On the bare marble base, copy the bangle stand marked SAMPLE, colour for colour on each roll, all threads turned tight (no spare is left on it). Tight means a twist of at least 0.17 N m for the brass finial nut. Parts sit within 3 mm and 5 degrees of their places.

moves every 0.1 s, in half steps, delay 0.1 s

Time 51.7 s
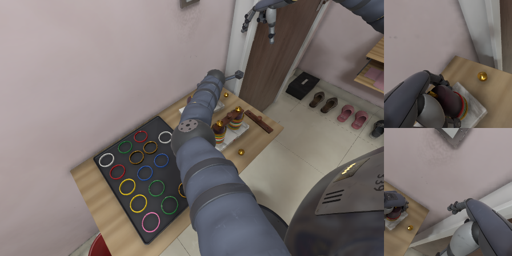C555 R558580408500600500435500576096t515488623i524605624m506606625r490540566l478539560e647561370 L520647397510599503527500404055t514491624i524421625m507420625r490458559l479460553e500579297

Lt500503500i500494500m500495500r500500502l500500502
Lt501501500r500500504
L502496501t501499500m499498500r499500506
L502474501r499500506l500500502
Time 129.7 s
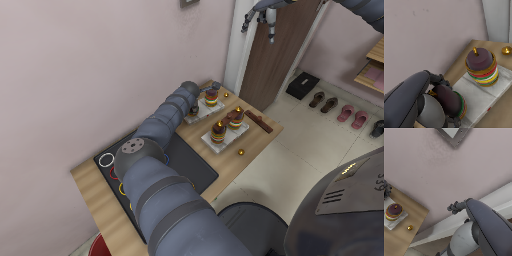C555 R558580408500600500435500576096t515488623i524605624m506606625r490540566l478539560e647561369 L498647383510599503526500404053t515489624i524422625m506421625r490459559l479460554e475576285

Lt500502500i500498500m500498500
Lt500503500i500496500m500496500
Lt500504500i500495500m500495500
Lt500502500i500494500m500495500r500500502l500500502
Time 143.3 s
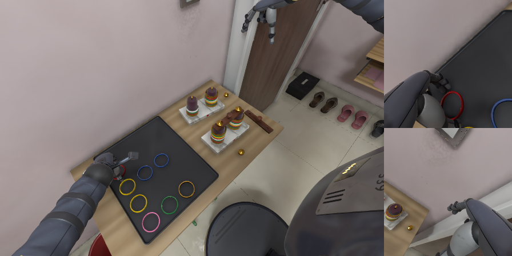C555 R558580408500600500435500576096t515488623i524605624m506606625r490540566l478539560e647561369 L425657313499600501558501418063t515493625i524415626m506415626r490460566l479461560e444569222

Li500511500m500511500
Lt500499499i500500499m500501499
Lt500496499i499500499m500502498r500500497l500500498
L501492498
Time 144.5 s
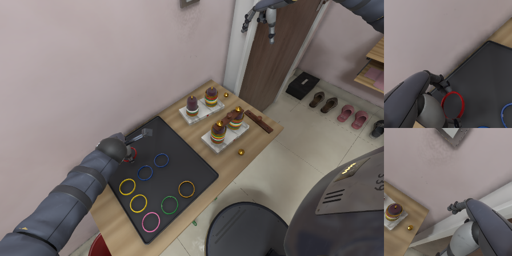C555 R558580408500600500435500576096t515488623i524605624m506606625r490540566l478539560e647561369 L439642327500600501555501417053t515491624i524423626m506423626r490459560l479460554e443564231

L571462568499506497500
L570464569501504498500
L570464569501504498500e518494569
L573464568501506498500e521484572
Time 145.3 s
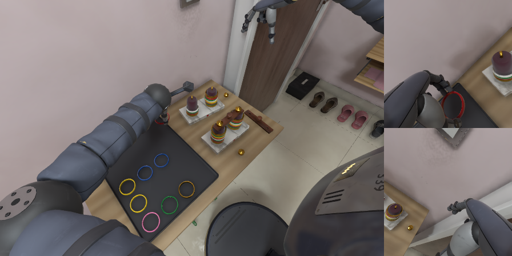C555 R558580408500600500435500576096t515488623i524605624m506606625r490540566l478539560e647561370 L471626357503600502549500413053t515491624i524423626m506423626r490459559l479460554e451562261

L574480571501506498500e549492573
L574488571503506499500e554498571
L574500571
L563508560500504500500
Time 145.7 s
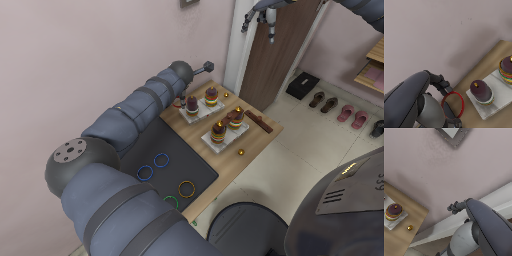C555 R558580408500600500435500576096t515488623i524605624m506606625r490540566l478539560e647561369 L487622373504600502545500411053t515491624i524423626m506423626r490459559l479460554e462560277

L545512543501504498500
L525510524
L509504508
L500500500502500501500
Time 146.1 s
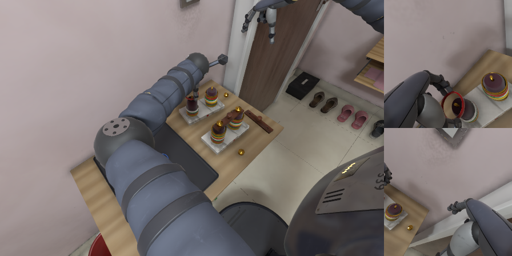C555 R559581409500600500435500576096t515488623i524605624m506606625r490540566l478539560e647561370 L498624383505600502543500410053t515491624i524423626m506423626r490459559l479460554e472563287

hold
hold
L501518503
L498536504
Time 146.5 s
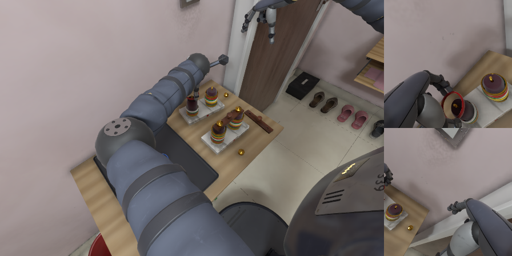C555 R558580408500600500435500576096t515488623i524605624m506606625r490540566l478539560e647561370 L498624384505600503543500410053t515491624i524423626m506423626r490459559l479460554e472563287

L498548504
L499552502e514522504
L500556500e514522504
L500550500
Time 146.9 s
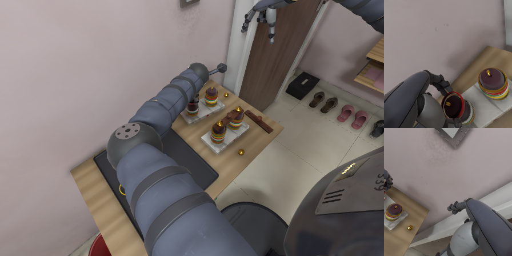C555 R558580408500600500435500576096t515488623i524605624m506606625r490540566l478539560e647561369 L498634384505600502543500410053t515491624i524423626m506423626r490459559l479460554e475568288

L501538498
L498522499
L500512500t499493500
hold
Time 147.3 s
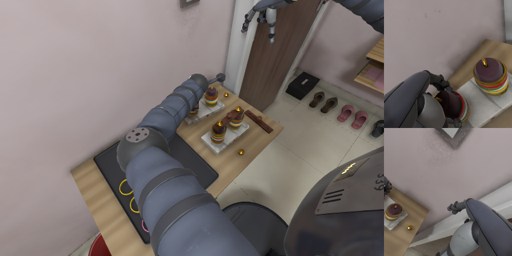C555 R558580408500600500435500576096t515488623i524605624m506606625r490540566l478539560e647561370 L498642384505600503543500410053t515491624i524423626m506423626r490459559l479460554e477572288

hold
hold
Lt500497500i500501500m500502500
Lt501500500i500499500m500501500
Lt500502500i500498500m500498500
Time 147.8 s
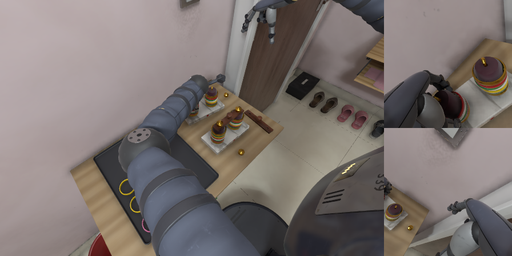C555 R558580408500600500435500576096t515488623i524605624m506606625r490540566l478539560e647561370 L498643384505600503543500410053t514491624i524423626m506422626r490459559l479460554e477573288

Lt500503500i500497500m500497500
Lt500504500i500496500m500496500
Li500492500m500493500r500500502l500500501
Lt501500500r500500503l500502503
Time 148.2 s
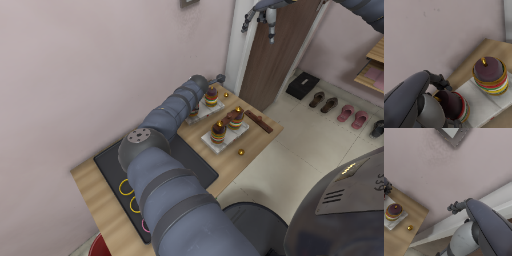C555 R558580408500600500435500576096t515488623i524605624m506606625r490540566l478539560e647561370 L498643384505600503543500410059t514494624i524420626m507420626r490459559l479460554e477573288

Lt500498500r500500503
L498484499t500497500r500500503l501502503
L498460499l501500502
L496436494r500500502
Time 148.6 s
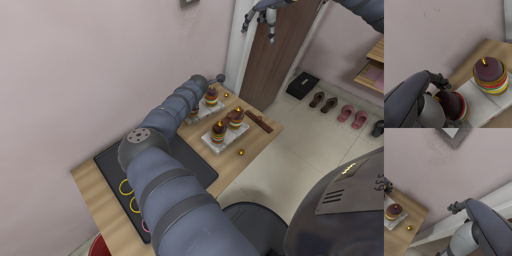C555 R558580408500600500435500576096t515488623i524605624m506606625r490540566l478539560e647561370 L497642384505600503543500410065t515494624i524414626m507414626r490459563l479462557e477572288

L490420483i499500500r500500502l500500501e466456488
L474438460l500500501e450458470
L453482432499500502500r500501501
L439516413r500501501l500499501
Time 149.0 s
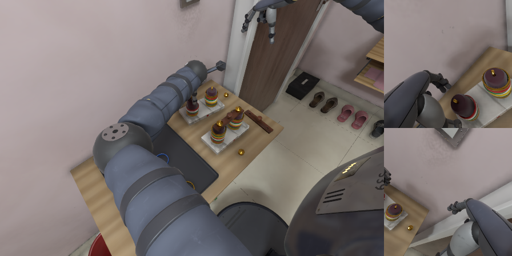C555 R558580408500600500435500576096t515488623i524605624m506606625r490540566l478539560e647561369 L495627380504600503543501410064t515493624i524414626m507414626r490459565l479462559e469564284

L437526408
L437526408497500501500e442500418
L438524410e449496417
L439524413e455500413
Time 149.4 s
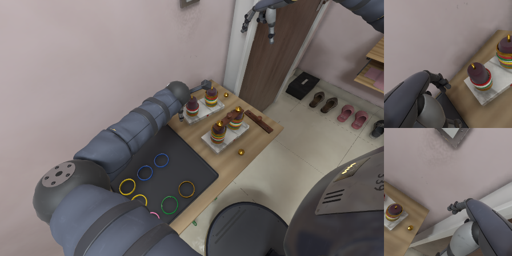C555 R558580408500600500435500576096t515488623i524605624m506606625r490540566l478539560e647561369 L481632361503600503543501410064t515493624i523414626m507414626r490460566l479461559e455565266

L438524410499500502500e461502409
L437524410e468502408
L437524410e474498408
L438524410497500501500e479492408
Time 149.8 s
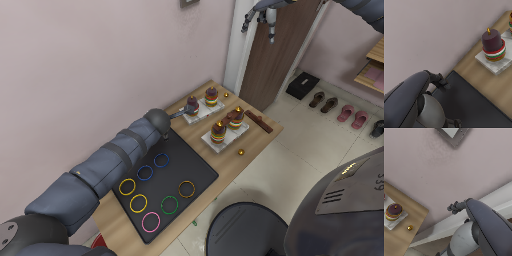C555 R558580408500600500435500576096t515488623i524605624m506606625r490540566l478539560e647561369 L469636344502600502543501410064t515493624i523414626m507414626r490460566l479461560e446565246

L438524410e485492409
L438524410499500502500e491492409
L438524410
L438524410499500502500
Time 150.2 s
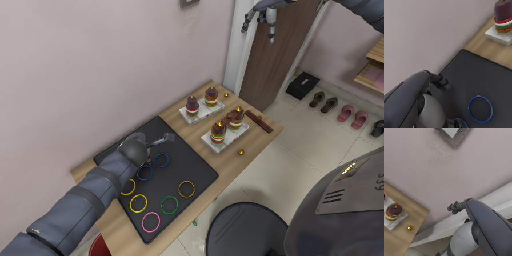C555 R558580408500600500435500576096t515488623i524605624m506606625r490540566l478539560e647561369 L454642321501600502543501410064t515493624i523414626m507414626r490460566l479461560e442564226

L438524410
L448520423
L461514444
L476508466
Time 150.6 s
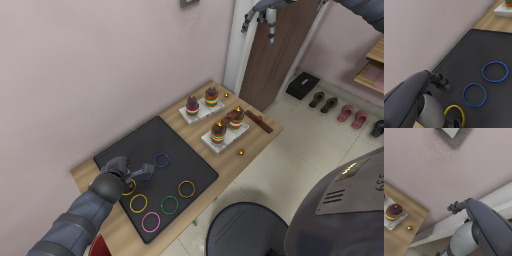C555 R558580408500600500435500576096t515488623i524605624m506606625r490540566l478539560e647561369 L441647302500600502543502410064t515493624i523414626m507414626r490460566l479461560e444562208

hold
L499502497499500502500
hold
hold
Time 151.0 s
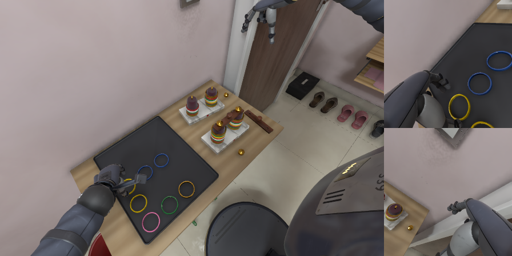C555 R558580408500600500435500576096t515488623i524605624m506606625r490540566l478539560e647561369 L437648298499600501543502410064t515493624i523414626m507414626r490460566l479461560e444561205

hold
L499510502
L501524503
L501530503e498510514
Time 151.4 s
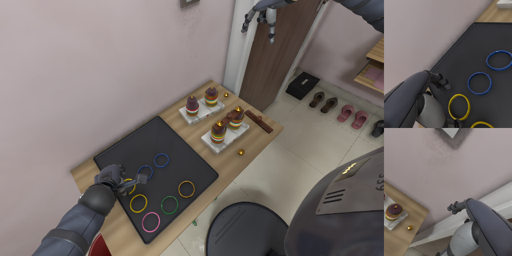C555 R558580408500600500435500576096t515488623i524605624m506606625r490540566l478539560e647561369 L437649298499600501543502410064t515493624i523414626m507414626r490460566l479461560e444562205

L498530499
L500526500
L500520500
L500510500
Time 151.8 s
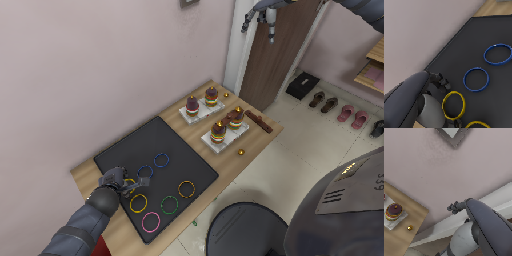C555 R558580408500600500435500576096t515488623i524605624m506606625r490540566l478539560e647561369 L438656298499600501543501410064t515493624i523414626m507414626r490460566l479461560e444565208

hold
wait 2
Lt501491500i500508500m500509500
Lt501488500i500511500m500512500
Lt501488500i500511500m500512500
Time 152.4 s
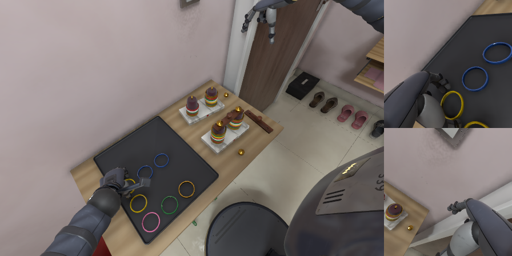C555 R558580408500600500435500576096t515488623i524605624m506606625r490540566l478539560e647561369 L438657298499600501543501410063t514493624i523415626m507415626r490460566l479461560e444565208

Lt500498500i500508500m500505499
Lt500496500i500500499m500502499r500500499l500500499
Lt500494500r500500497l500500497
L501490498t501493500
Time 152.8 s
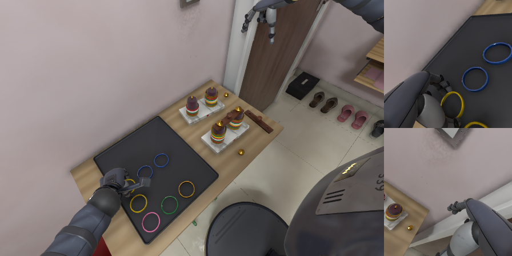C555 R558580408500600500435500576096t515488623i524605624m506606625r490540566l478539560e647561369 L438657299499600501543502410053t515490624i524423626m507422626r490460566l479461560e444565208

L502468501t501493500i500502500m500503499r500500497
L510454517r500500497l501499498
L528452540
L545456563
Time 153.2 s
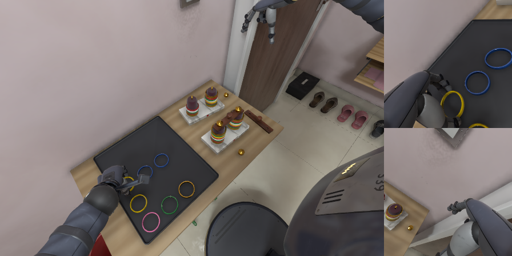C555 R558580408500600500435500576096t515488623i524605624m506606625r490540566l478539560e647561369 L438651300499600501543502410053t515489625i524421625m507421625r490460562l478461556e444563207

L555460576t500494499r500499498l500499498e490496568
L558462584498500499500
L558464584
L558464582
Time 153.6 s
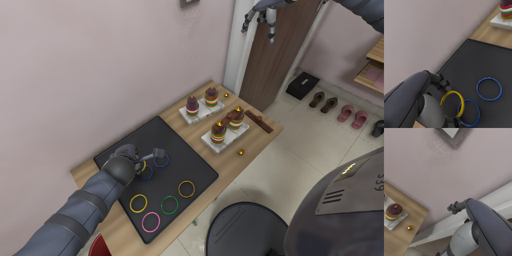C555 R558580408500600500435500576096t515488623i524605624m506606625r490540566l478539560e647561370 L448643313499600501543502410053t515489624i524421625m507421625r490460560l479459554e442562220

L558464582e507498586
L558462584e510492587
L560464584501500498500e516490590
L560464584
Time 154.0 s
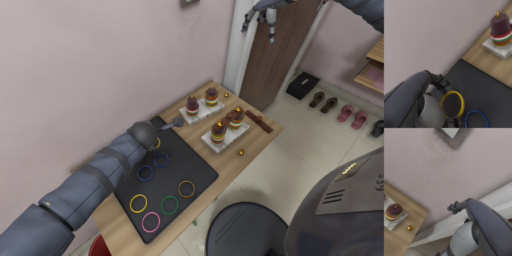C555 R558580408500600500435500576096t515488623i524605624m506606625r490540566l478539560e647561369 L462634334500600501543501410053t515489624i524421625m507421625r490459559l479459554e444562239

L558464584
L558464582
L560468583e541490587
L561474585e549490589
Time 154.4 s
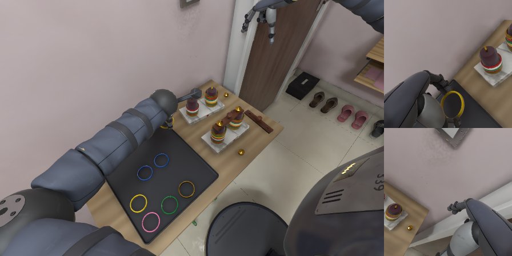C555 R558580408500600500435500576096t515488623i524605624m506606625r490540566l478539560e647561370 L474627350501600501543500410053t515489624i524421625m507421625r490459559l479459554e450561259

L561480587e555492585
L561490587
L560500584
L552508572t499494500r499499500
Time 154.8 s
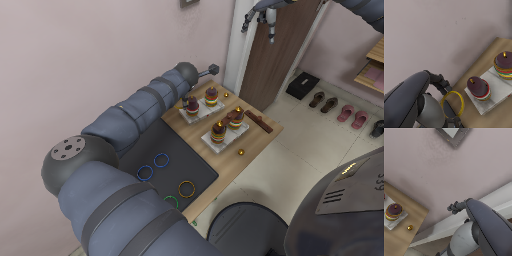C555 R558581408500600500435500576096t515488623i524605624m506606625r490540566l478539560e647561369 L489622371501600500543500410053t515489624i524421625m507421625r490459559l479459554e462559278

L538512553
L522510529
L507506509
hold
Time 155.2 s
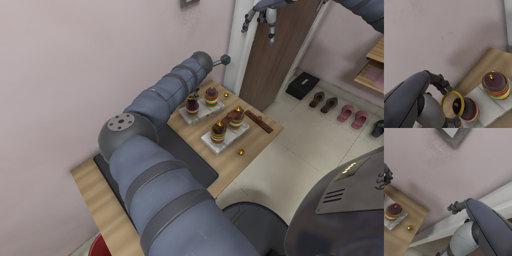C555 R559581408500600500435500576096t515488623i524605624m506606625r490540566l478539560e647561369 L498624384500600500543500410053t514489624i524421625m507421625r490458559l479459554e474562288

L498500499
hold
L500512500
L498534499e506512502
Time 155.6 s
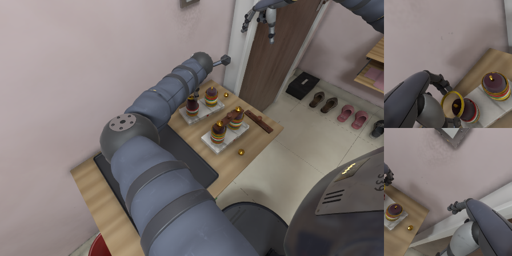C555 R558580408500600500435500576096t515488623i524605624m506606625r490540566l478539560e647561369 L498624384500600501543501410053t514489624i524421625m507421625r490458559l478459554e474562288

L498552499e510522502
L500564500e514532502
L500560500
L498544499
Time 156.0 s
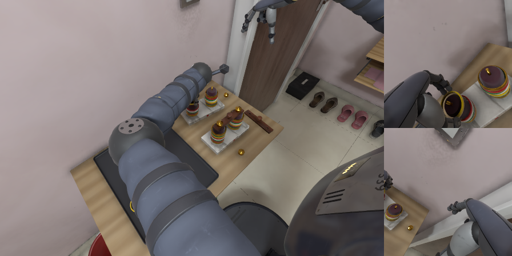C555 R558580408500600500435500576096t515488623i524605624m506606625r490540566l478539560e647561369 L498635384501600501543500410053t514489624i524421625m507421625r490458559l478459554e476567289

L501524498
L501510498
hold
hold
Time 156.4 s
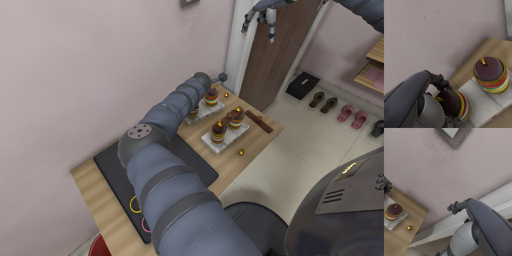C555 R558580408500600500435500576096t515488623i524605624m506606625r490540566l478539560e647561369 L497641384500600501543501410053t514489624i524421625m507421625r490458559l478459554e478571289

Lt500495500m500503500
Lt500498500i500501500m500501500
Lt500501500i500499500m500499500
Lt500502500i500498500m500498500
Lt500503500i500496500m500496500
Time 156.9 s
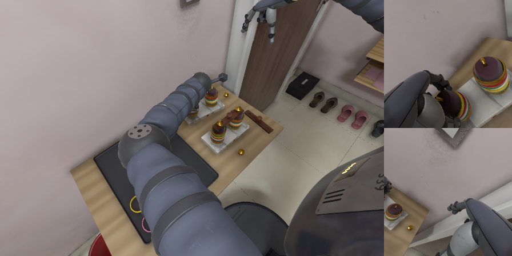C555 R558580408500600500435500576096t515488623i524605624m506606625r490540566l478539560e647561369 L498641384500600501543501410054t514489624i524421625m507420626r490458559l478459554e478571289

Lt500504500i500495500m500495500
Lt500502500i500494500m500495500r500500502l500500502
Li500496500
L500494500t501500500l501502503
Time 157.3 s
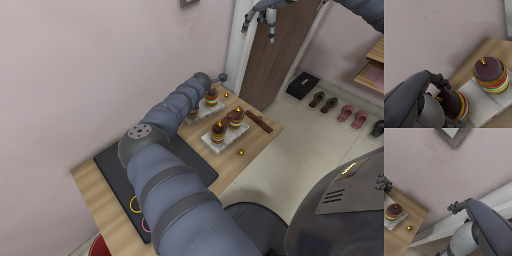C555 R558580408500600500435500576096t515488623i524605624m506606625r490540566l478539560e647561369 L498641384500600501543501410062t514493624i524417625m507416626r490458559l478459554e478571289

L500474500r500500502l501502503
L499448497r500500502
L495430482498496499500r500500502l500500502e470458489
L491430459498490499500r500500502l500500502e457456477
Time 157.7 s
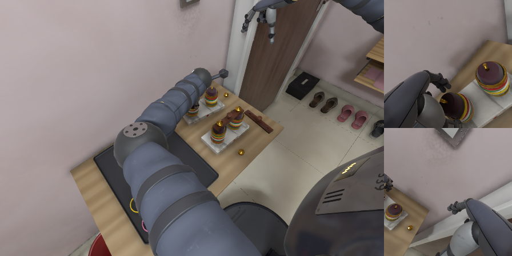C555 R558580408500600500435500576096t515488623i524605624m506606625r490540566l478539560e647561369 L498635384500600501543501410065t515493624i524414625m507414626r490459563l479461558e476568288

L487460429500484500500r500500502e449476463
L480494404500478500500e442494447
L477514392498474499500r500501501e445502441
L479522393498472499500
